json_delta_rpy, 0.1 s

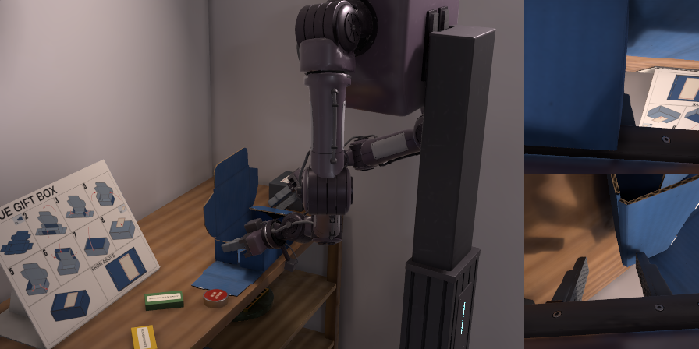R 419 -142 865, 61 50 -62, -10 82 56, 54. L 391 121 851, 90 14 -42, -15 99 0, 2. Base. Camera -600 1415 1642, 53 -77 -35, -82 -57 0

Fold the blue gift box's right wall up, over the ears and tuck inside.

{"right": {"position": {"x": -1.1, "y": 12.2, "z": 2.3}, "rotation": {"roll": -1.6, "pitch": -0.1, "yaw": 0.2}, "grip": 0.46}, "left": {"grip": 0.00}}
